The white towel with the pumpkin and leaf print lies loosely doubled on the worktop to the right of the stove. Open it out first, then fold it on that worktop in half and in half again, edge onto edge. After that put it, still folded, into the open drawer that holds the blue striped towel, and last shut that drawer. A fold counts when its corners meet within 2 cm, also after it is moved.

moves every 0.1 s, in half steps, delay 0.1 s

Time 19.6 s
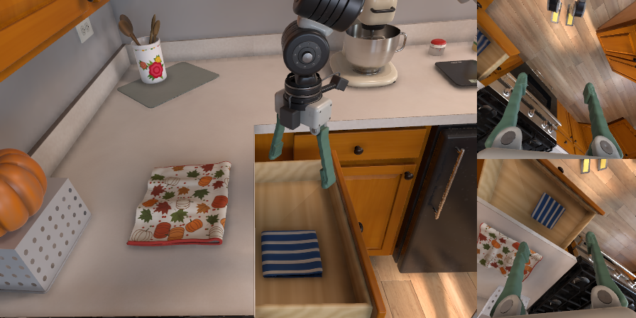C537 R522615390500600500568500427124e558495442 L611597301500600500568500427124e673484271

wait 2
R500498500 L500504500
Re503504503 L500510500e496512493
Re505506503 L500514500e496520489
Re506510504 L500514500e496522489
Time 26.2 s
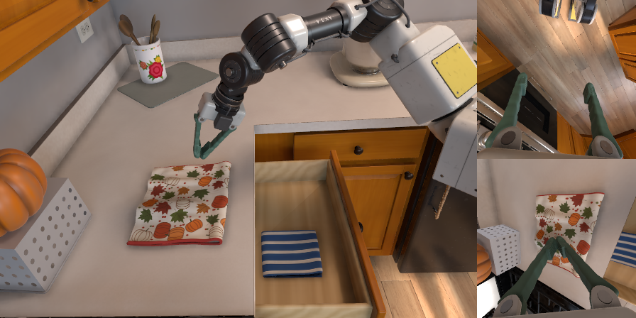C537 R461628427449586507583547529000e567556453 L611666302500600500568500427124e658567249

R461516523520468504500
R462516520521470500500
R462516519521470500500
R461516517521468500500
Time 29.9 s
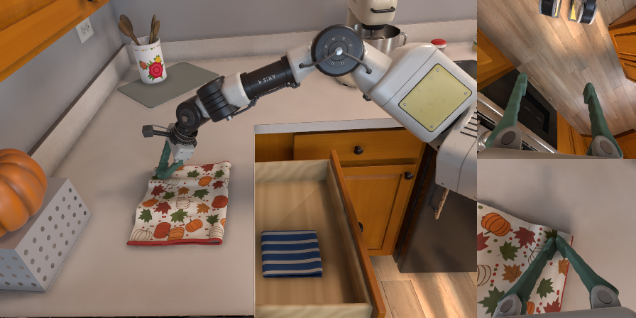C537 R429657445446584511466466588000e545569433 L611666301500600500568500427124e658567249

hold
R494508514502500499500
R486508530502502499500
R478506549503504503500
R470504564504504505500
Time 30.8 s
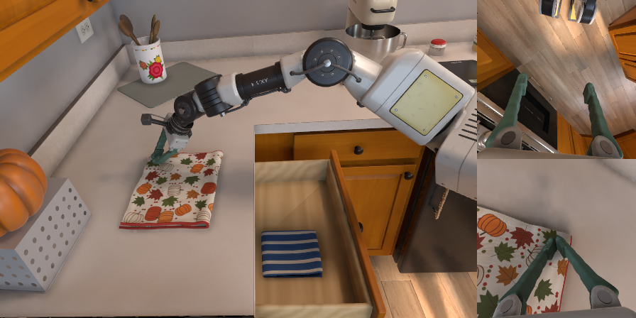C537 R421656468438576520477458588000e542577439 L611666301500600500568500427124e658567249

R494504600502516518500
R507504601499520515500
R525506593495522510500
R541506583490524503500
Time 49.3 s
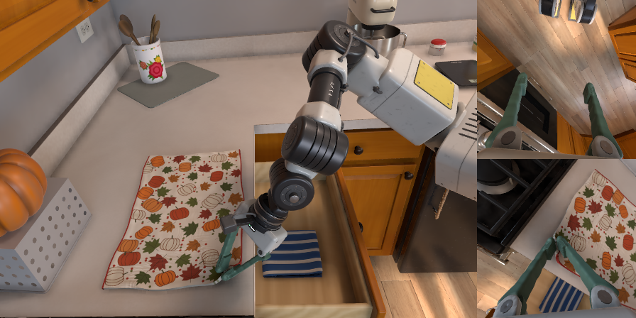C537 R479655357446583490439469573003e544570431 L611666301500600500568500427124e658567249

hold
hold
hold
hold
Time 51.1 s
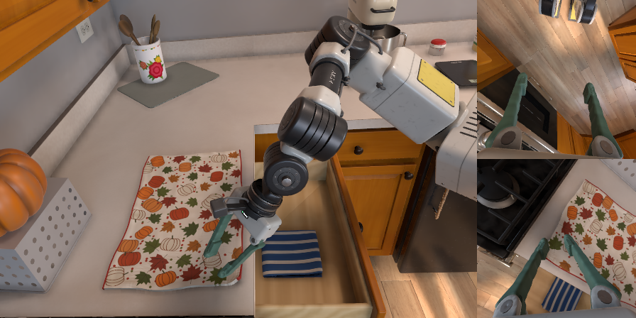C537 R475644357446583489443474578034e545568432 L611666301500600500568500427124e658567249

R426498498478528497500
R425498497477530495505
R426500498477530495500
R424500497479530498500
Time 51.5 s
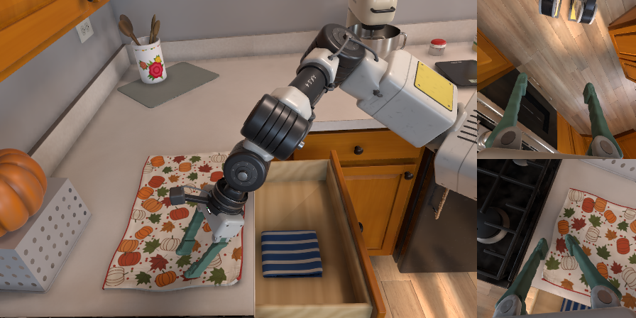C537 R459644357447584487461490592039e542570428 L611666301500600500568500427124e658567249

R416506500485532505500
R408512500492534509503
R399518501497534511500
R398520501500534513500
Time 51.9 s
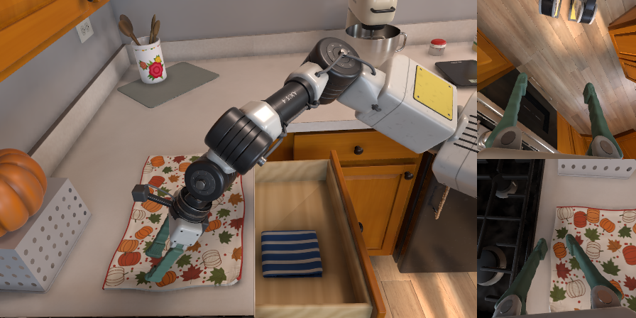C537 R438646358441581494487498599042e537575412 L611666301500600500568500427124e658567249

R416518501500528513500
R439512501501520510500
R469506502502510506500
R491500499501504504500
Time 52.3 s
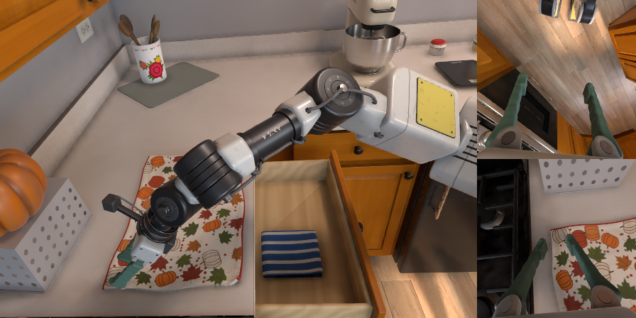C537 R424649358437577504503497600042e534581396 L611666301500600500568500427124e658567249

R498498501
hold
R498502501
R493512498
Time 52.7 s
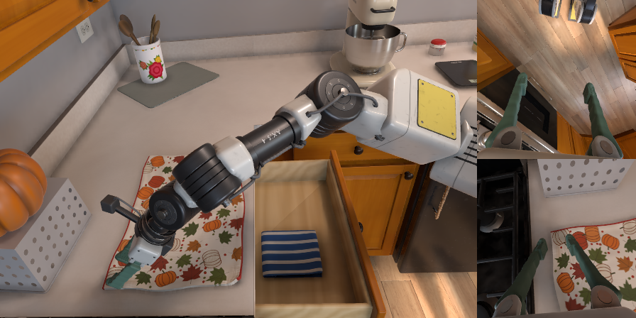C537 R424649358436577504503497600042e534581396 L611666301500600500568500427124e658567249

R488524495500502500500
R486534494
R486536496500502500500
R491526499
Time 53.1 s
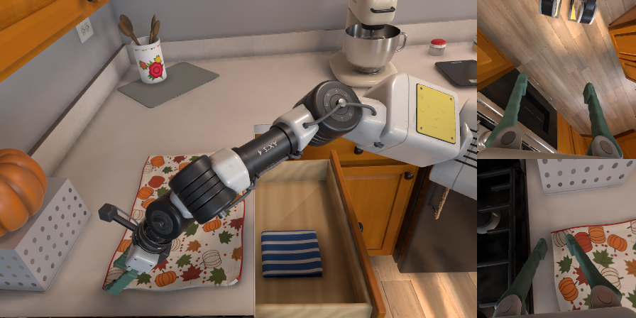C537 R421654357436577505505497600042e533584393 L611666301500600500568500427124e658567249

R496514501500500500488
R500506506500500500500
R501504510500500500476
R500506513
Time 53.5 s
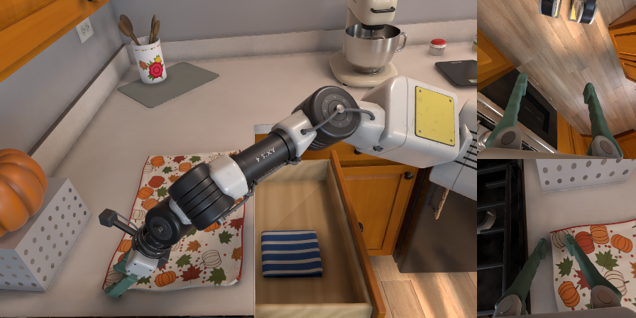C537 R421657358436577505505497600027e532586393 L611666301500600500568500427124e658567249

R497504511500500500490
R497504511500500500491
R498504513500500500491
R497504511498500501495
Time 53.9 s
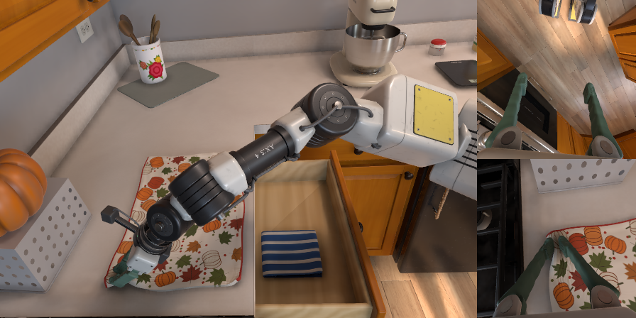C537 R420657361436577505505497600008e532586396 L611666301500600500568500427124e658567249

R499504509
hold
hold
hold
R499490503500500500490
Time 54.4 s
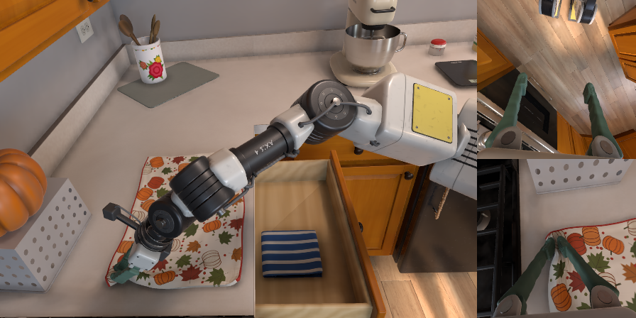C537 R420657362436576505505498600005e532586397 L611666301500600500568500427124e658567249

R498472507
R500446513
R501426523e511474513
R500414538498500501500
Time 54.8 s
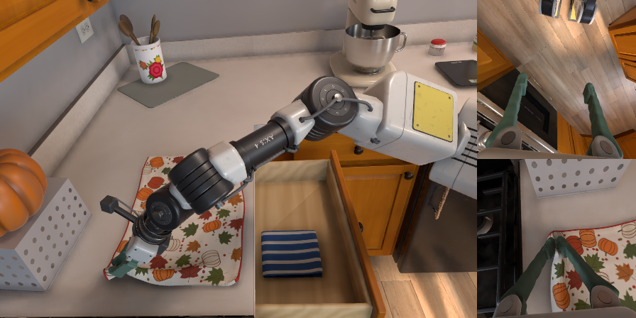C537 R420649364436576505505498600004e534581399 L611666301500600500568500427124e658567249

R498414553496500501500
R499420568496500501500
R498430580496500501500
R497440589497500503500
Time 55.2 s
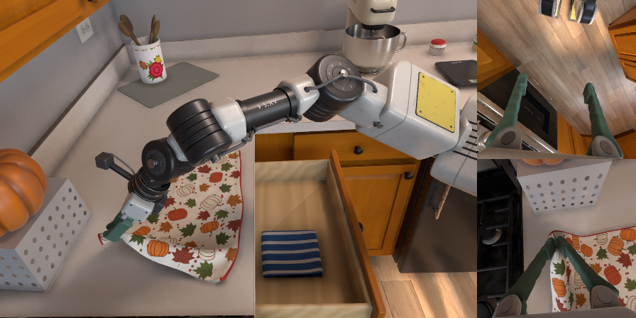C537 R420633374435576503505500600004e536576406 L611666301500600500568500427124e658567249

R496448594495500504500
R498460599495500504500
R497472604494500502500
R496482604495500504500
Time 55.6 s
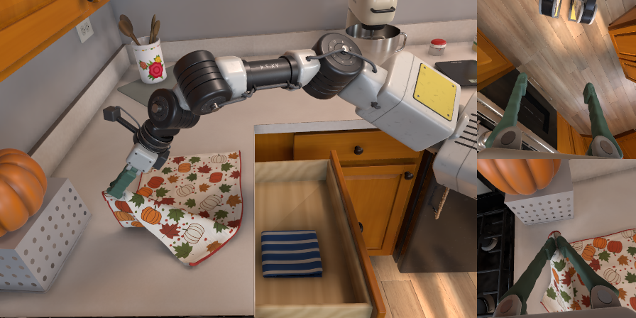C537 R420622394433574500504504600004e540572422 L611666301500600500568500427124e658567249

R496488604495500504500
R498502606495500504500e513528580
R498514606493502504500
R496526606493502504500
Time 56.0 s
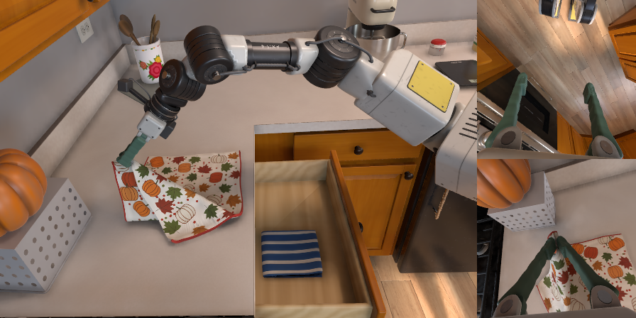C537 R420620420431573496504509600004e544577443 L611666301500600500568500427124e658567249

R497530602495500504500
R497542595497500503500
R498554591496500501500
R498562585494500502500
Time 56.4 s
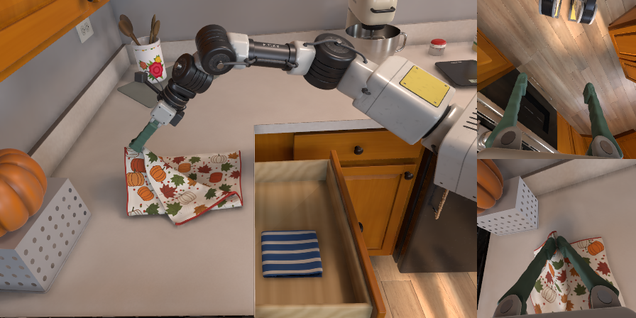C537 R420628441430571494504513599004e547587456 L611666301500600500568500427124e658567249

R497564576495500504500
R497562562
R498560547499502503500
R499558536
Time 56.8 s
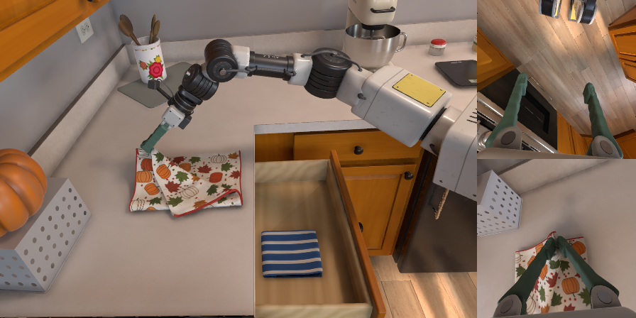C537 R420640455429569491503516599004e549596463 L611666302500600500568500427124e658567249

R500556532498500501500
R500544525
R501532516498500501500
R501516508
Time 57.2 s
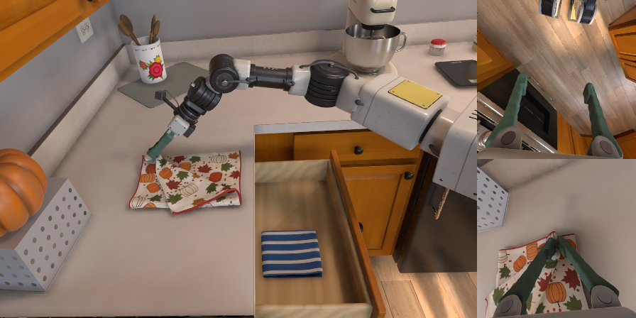C537 R420652462428569491503517598004e550605467 L611666301500600500568500427124e658567249

hold
hold
hold
R500500500500500500510
R498498501500500500535
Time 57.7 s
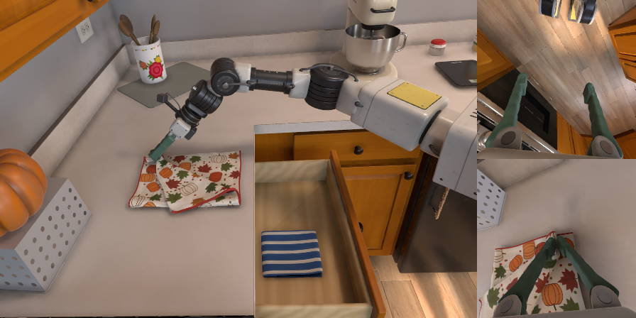C537 R420654463428569491504517598004e550607468 L611666301500600500568500427124e658567249

R499496503
R501494502500500500540
R501492504500500500533
R499490504
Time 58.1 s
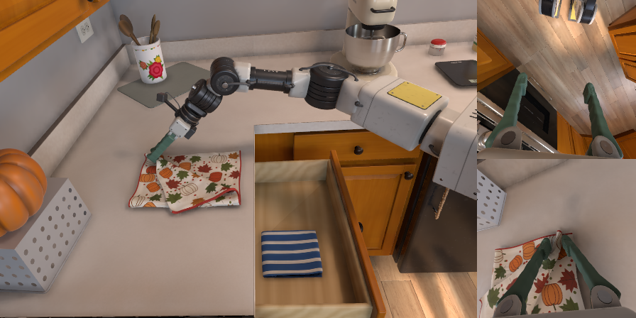C537 R420653464428569491504517598038e550606467 L611666301500600500568500427124e658567249

R499488504
R501490504
hold
hold
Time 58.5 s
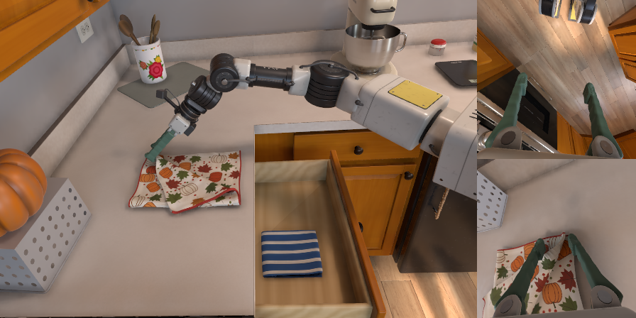C537 R420651465428569491504517598051e550604467 L611666301500600500568500427124e658567249

hold
R498500501
R500496500
R500480500
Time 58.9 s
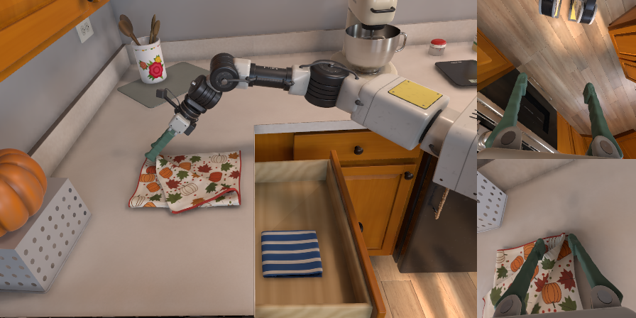C537 R420651465428569491504517598051e550604467 L611666301500600500568500427124e658567249

R503466495500500500497
R509456476
R518458450500500500496
R527472426e509518516
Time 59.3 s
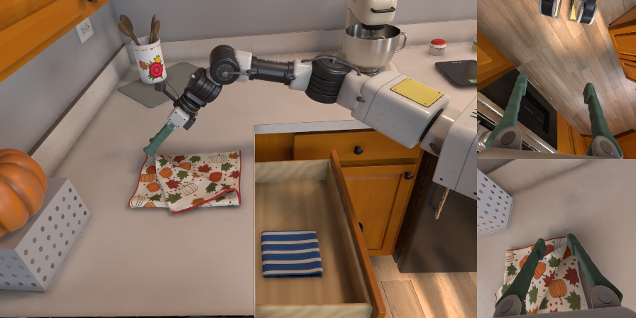C537 R421643461428569491504517598048e550601466 L611666301500600500568500427124e658567249

R535488411
R535500407503504495500
R535504411505510490500
R536508417508518485500
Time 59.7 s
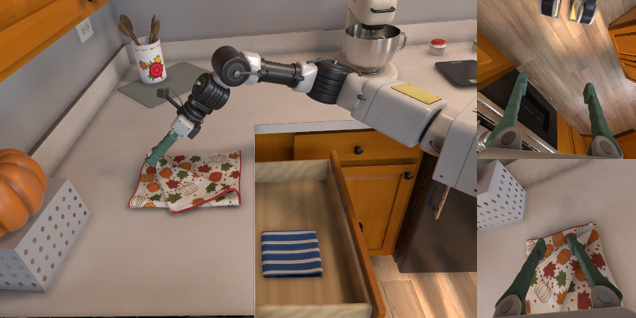C537 R428641443429570494507516599047e551603469 L611666302500600500568500427124e658567249

R536514421511524482497e482390424
R534520424512526479500e477380394
R534520424512526477500e473404376
R535518426512526477500
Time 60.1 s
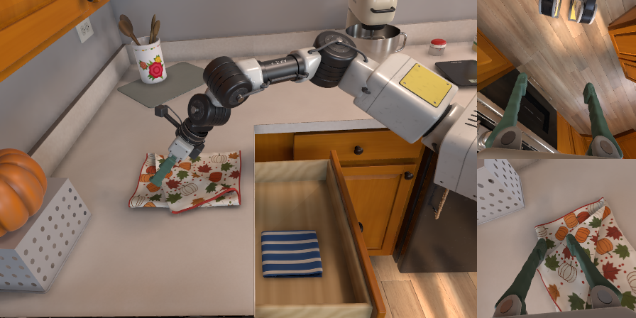C537 R436644424441579514528504596044e546578447 L611666301500600500568500427124e658567249

R533516426510526480500
R527512439510522484500
R520510458506516487500
R510506480
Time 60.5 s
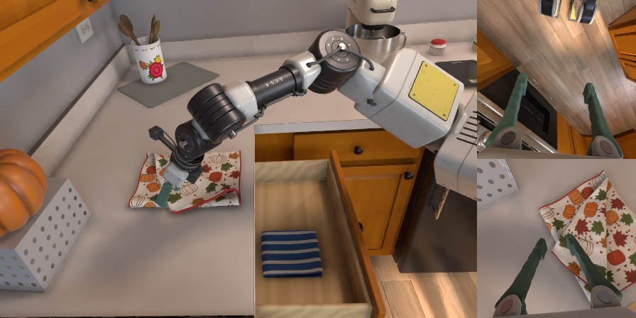C537 R441647411454584529543493590044e540572423 L611666301500600500568500427124e658567249

hold
hold
R501498502500500500500
R500500500502500499500
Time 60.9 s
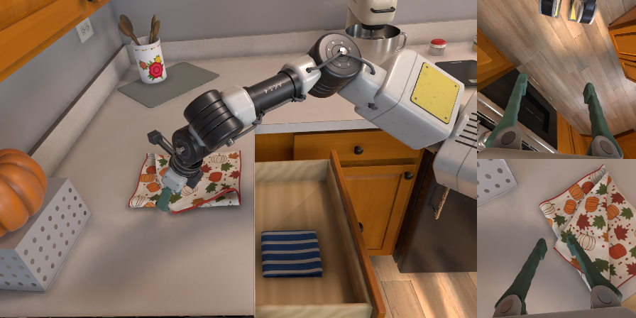C537 R442648410455585529544492590044e540572421 L611666301500600500568500427124e658567249

R499510498506500498500
R497524499509502495500
R497532497511502494500
R497534497509502495497
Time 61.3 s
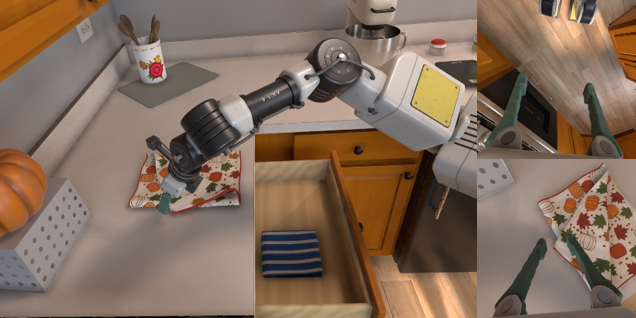C537 R441652410458584534544486589044e537574415 L611666301500600500568500427124e658567249

R500526500506502498500
R501514504502500499487
R504506505
R503502510500500500481
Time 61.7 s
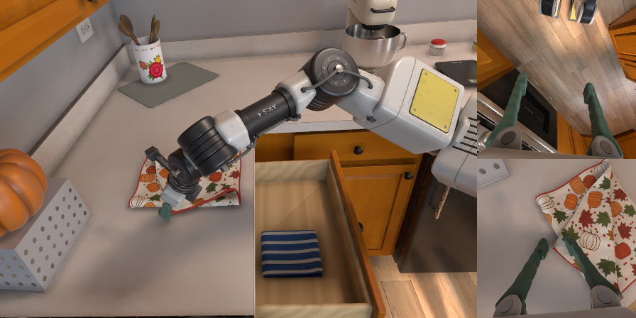C537 R442656410459584536544483588032e536576413 L611666301500600500568500427124e658567249

R504500511
R504500513500500500490
R504500513500500500491
R504500513500500500493
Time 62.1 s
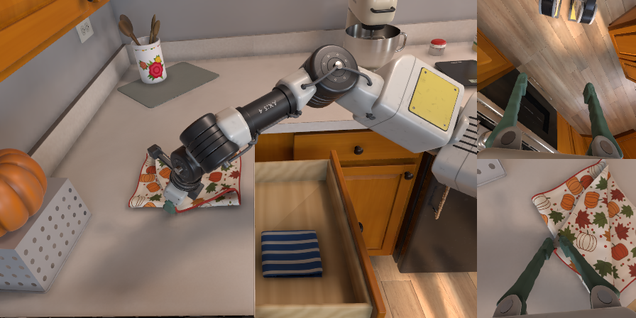C537 R443656413459584537545483588009e537576416 L611666301500600500568500427124e658567249

R505500509
R504500505500500500495
hold
hold
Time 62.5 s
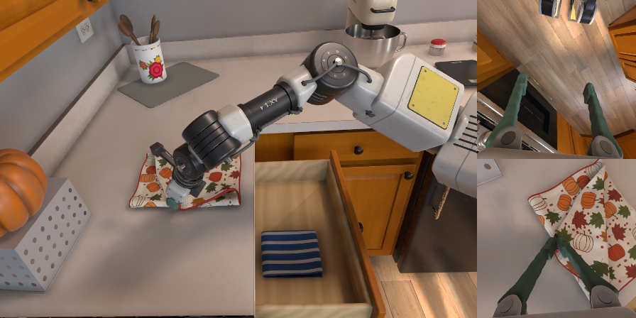C537 R443656414459584537545483588002e537575418 L611666301500600500568500427124e658567249

hold
hold
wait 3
R502486506498500501500
R507470510498502501500
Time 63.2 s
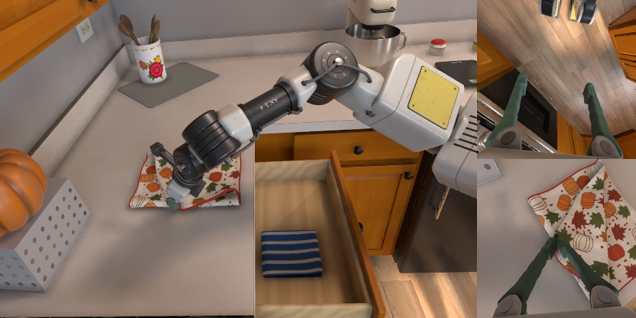C537 R443655414459584536545484588001e538575419 L611666301500600500568500427124e658567249

R519448526494504502500e523466526
R527436540493508504500e539450542
R539438557489510506500e546452565
R545450570489512504500e548470583
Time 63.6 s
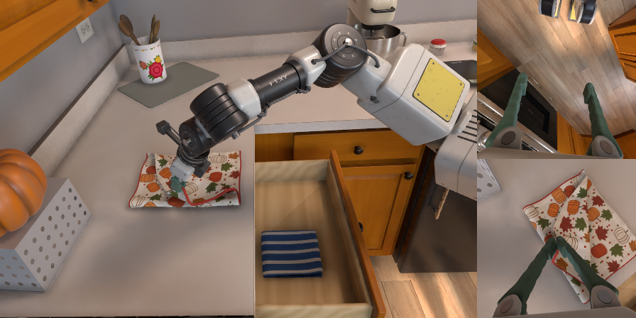C537 R449642422458584534549490586001e545566428 L611666301500600500568500427124e658567249

R549468575487512504500e545490595
R546478571489512506500e544498593
R545488570489512506500e550496583
R548496571489512504500e557488572
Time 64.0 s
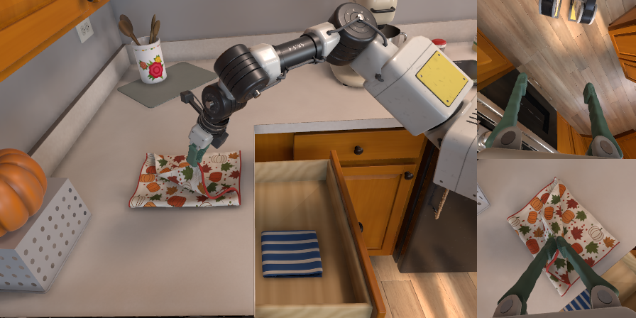C537 R459637438457585529557501582001e556564449 L611666301500600500568500427124e658567249

R550504572487512504500e566484567
R549514575487512506500e571482563
R550524577487514506500e573486558
R552536576487514504500e567506565
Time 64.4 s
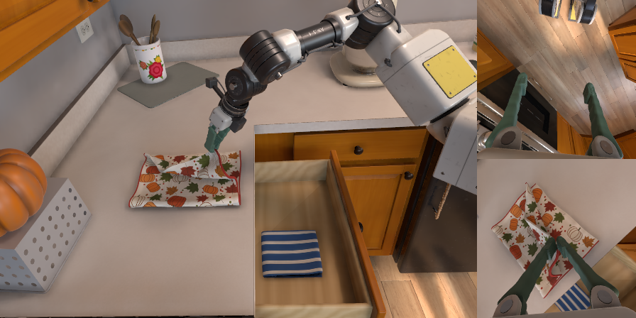C537 R471640453455586525564511576001e571561463 L611666301500600500568500427124e658567249

R548546571487512504500e558528570
R537554555490510503500
R528552541492506502500
R519540527496504501500
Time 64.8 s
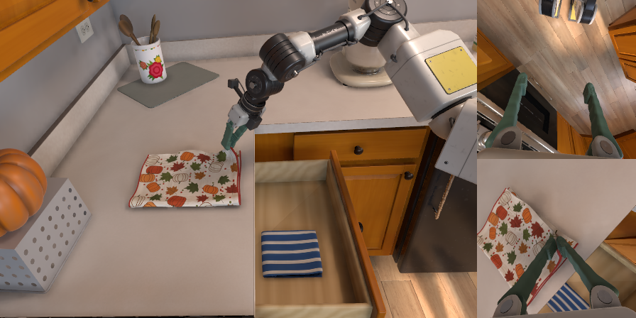C537 R479651466454586521568520571001e582568475 L611666302500600500568500427124e658567249

R512528517498504501500
R507514508
hold
hold
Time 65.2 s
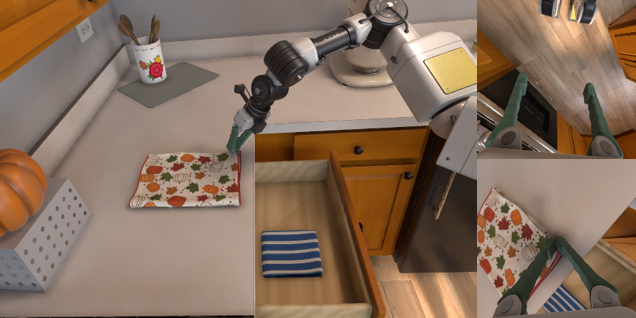C537 R481654468454586521569520569001e583570478 L611666301500600500568500427124e658567249

hold
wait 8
R499500498
hold
hold
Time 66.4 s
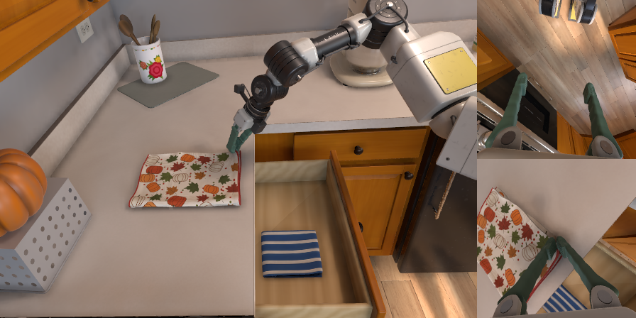C537 R481654468454586521569520569001e583569477 L611666301500600500568500427124e658567249

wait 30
R502498508
R504498513
R507500515
R507504515
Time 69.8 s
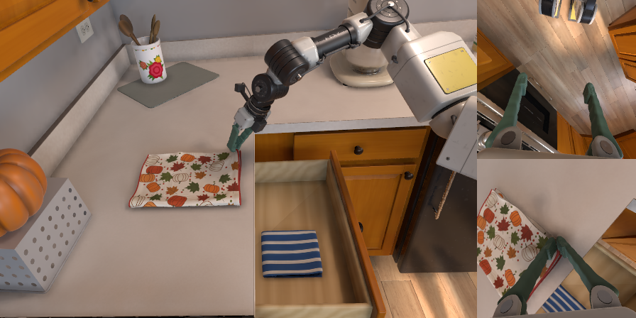C537 R482654470454586521569520569001e585569478 L611666301500600500568500427124e658567249

hold
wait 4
R501500502
hold
R503500501
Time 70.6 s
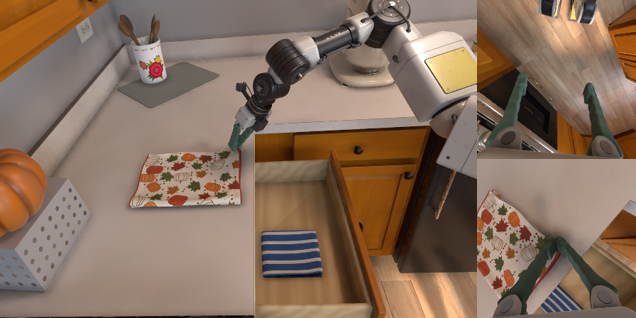C537 R482655471454586521569520569001e585570479 L611666301500600500568500427124e658567249

hold
hold
hold
R498500501500500500510
R500500500500500500507
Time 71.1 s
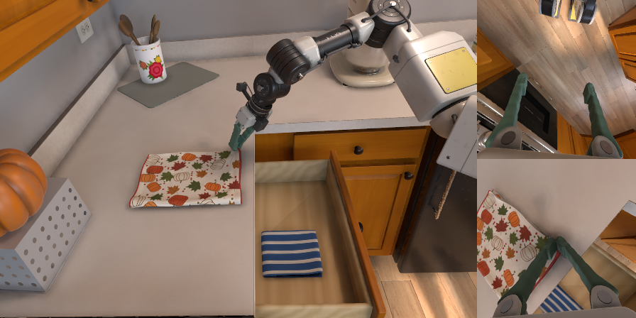C537 R482655471454586521569520569001e585570479 L611666301500600500568500427124e658567249

R500500500
hold
R500498500500500500513
hold
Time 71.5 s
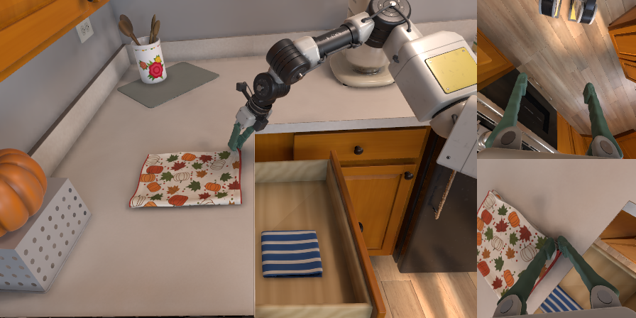C537 R483654471454586521569520569007e586570479 L611666301500600500568500427124e658567249

R500492500500500500528
R500482500
R501472497500504500510
R503466495500510500500
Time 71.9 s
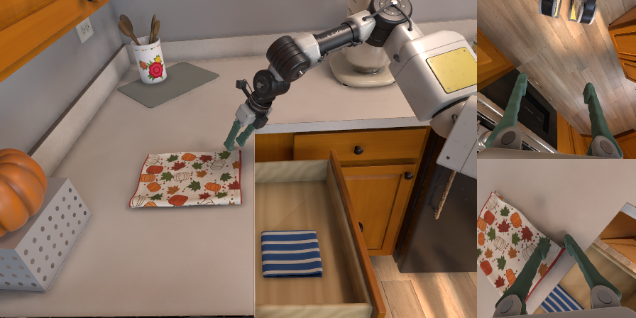C537 R483651471454586521570520568040e586568478 L611666301500600500568500427124e658567249

R501474491499520498500
R503488489500528494500
R502500487500534494500
R504504486500534494500e458472448
